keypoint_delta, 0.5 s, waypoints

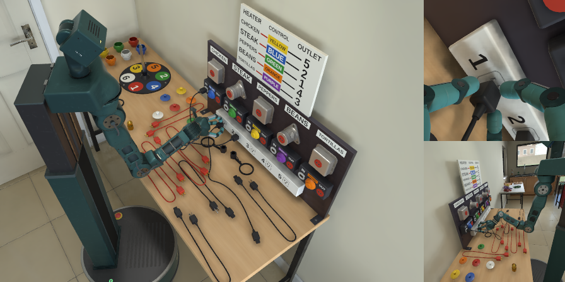R 48 1221 1245, 75 36 55, 66 -47 -59, 33, tips 0 -28 152, 14 8 151, -26 15 152. Base. Camera 1308, 1 73 68, 100 -1 0

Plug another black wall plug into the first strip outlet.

R480504488496509498503506493t500503501i507504501m502499501 B500500500
